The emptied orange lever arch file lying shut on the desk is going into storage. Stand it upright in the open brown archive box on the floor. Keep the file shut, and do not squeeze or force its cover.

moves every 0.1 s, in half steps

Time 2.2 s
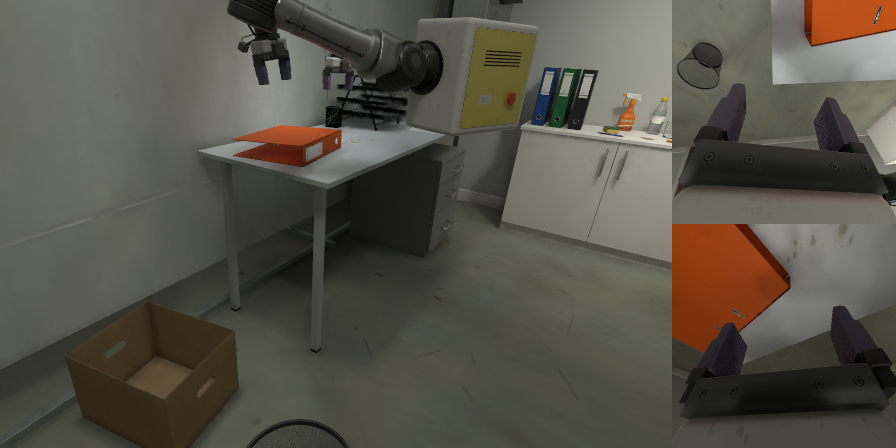C524 R501539659500600500581500558094e581508660 L454528560520598505562484577072e456482477

L518530493504458467464
L518534493504458467500
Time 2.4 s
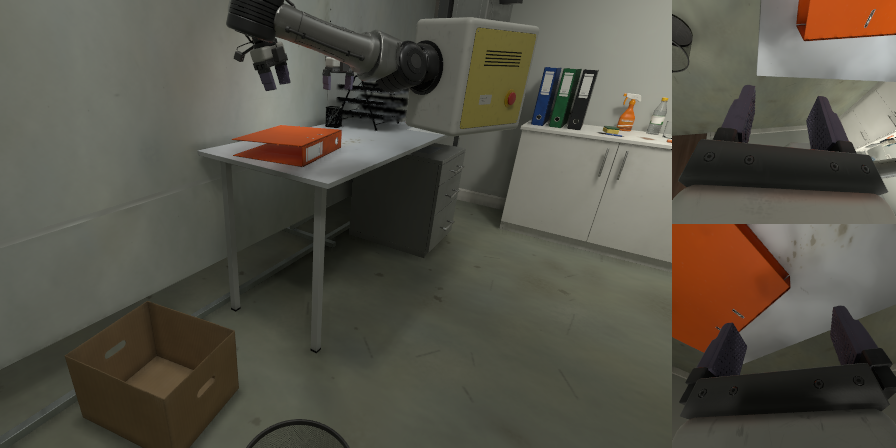C524 R501539659500600500581500558094e581508660 L456531559531595510546476585054e455487475

L517536494502458466500
L517538497504458467500
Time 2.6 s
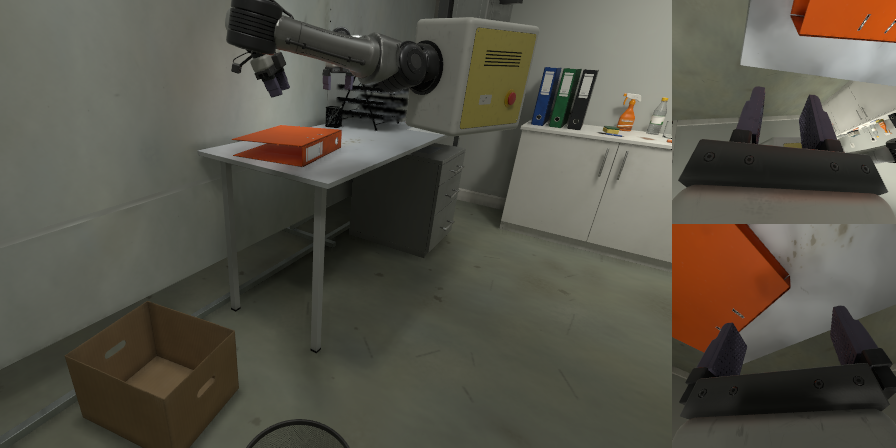C524 R501539658500600500581500558094e581508660 L458535559541590517528470591040e455493472

L517542497505458466500
L517544497505460466500
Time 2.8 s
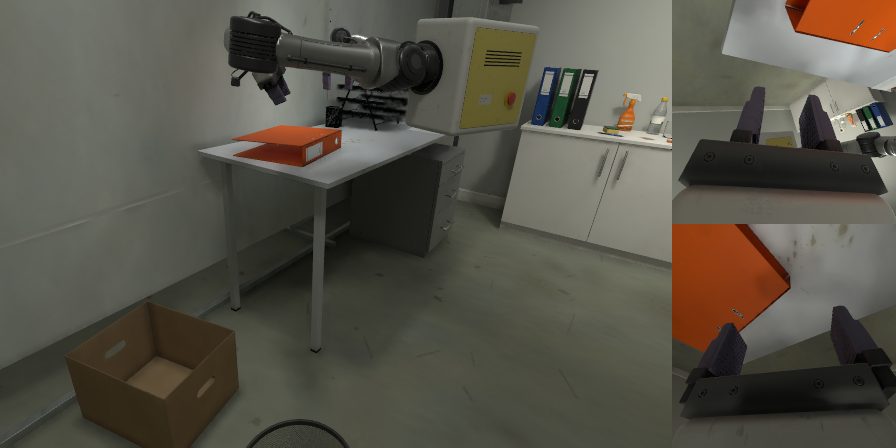C524 R501539659500600500581500558094e581508660 L460540558549584526509466594040e456503468

L516546498504460467500
L516548501504458467500e524612473
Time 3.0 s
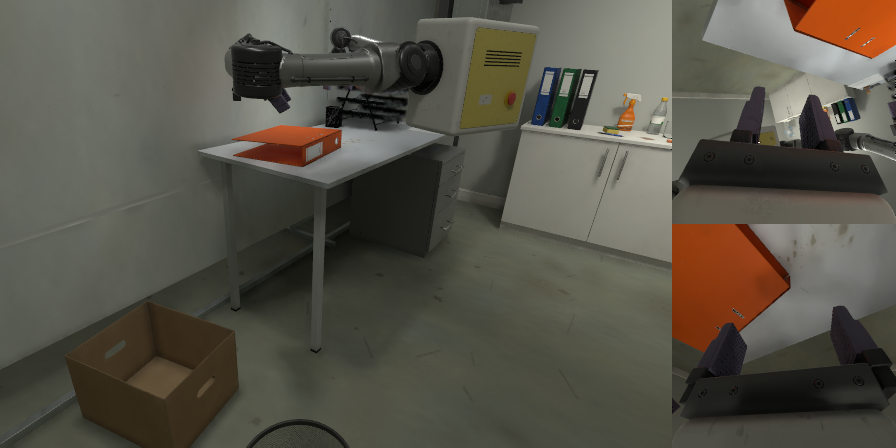C524 R501539658500600500581500558094e581508660 L461545558554577535490465593040e457515465

L516548501504458467500e532608473
L514550503504458467500
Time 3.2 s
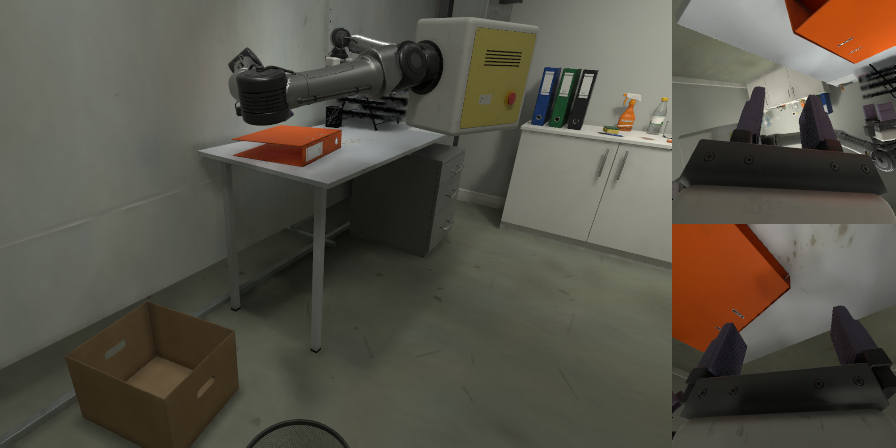C524 R501539659500600500581500558094e581508660 L463550558557569544471466590040e461527461

L513552504504458467500
L511554505504458467500
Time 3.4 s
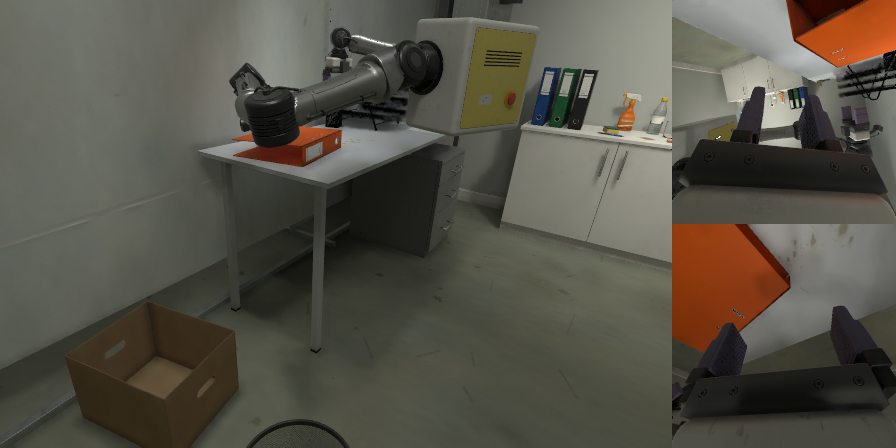C524 R501539659500600500581500558094e581508660 L464556559557561555453470583040e465537459

L511556508504458467500
L510556510504458467500
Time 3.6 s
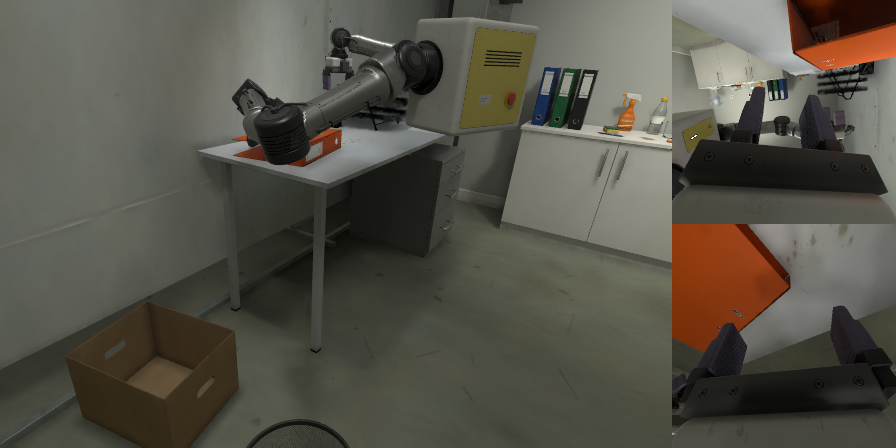C524 R501539659500600500581500558094e581508660 L465563560555553564437476574040e471545456

L509556511504460467500
L509558514504460467500
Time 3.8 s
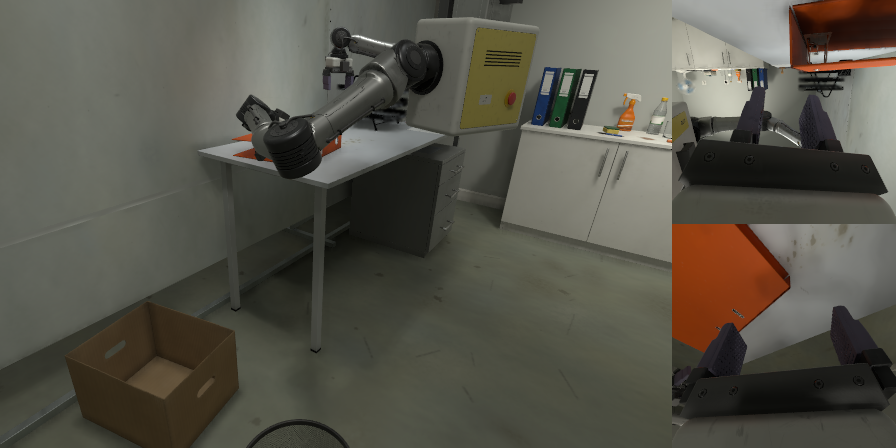C524 R501539658500600500581500558094e581508660 L466569561551546573424484563040e476551454

L507556515504458467500
L507550515504462470500
